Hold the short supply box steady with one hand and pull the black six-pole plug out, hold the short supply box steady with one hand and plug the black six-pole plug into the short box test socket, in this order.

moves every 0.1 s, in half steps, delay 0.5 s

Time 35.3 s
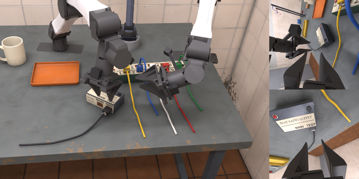C541 R485670438485594470590500456045 L509663449409540491541591500040

done
